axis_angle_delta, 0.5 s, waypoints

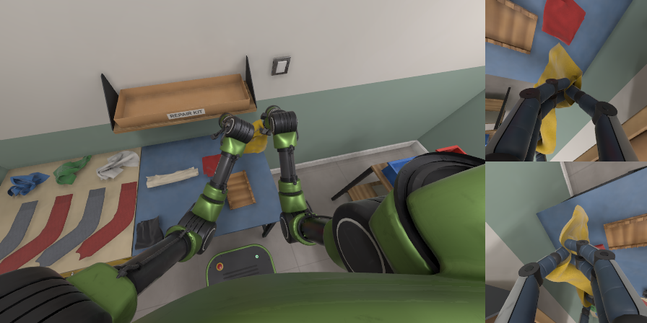R 615 -242 1070, 37 9 -92, -90 29 -34, 0, tips 0 -3 145, 12 6 147, -12 4 147. L 615 -85 1070, 37 -7 -93, 87 36 33, 0, tips 0 7 146, 12 -3 146, -12 -4 147. Base. Camera 101 -17 1677, 51 -12 -85, -23 -97 0

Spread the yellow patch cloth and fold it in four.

right position: 0.0 -0.1 0.7; thumb: 0.0 2.8 -1.9; index: 0.0 -2.3 -1.3; middle: 0.0 -2.5 -1.4
left position: 0.0 0.0 0.8; gripper: 0.0; thumb: 0.0 -2.9 -1.9; index: 0.0 2.1 -1.3; middle: 0.0 2.5 -1.4
base: 0.0 0.0 0.0
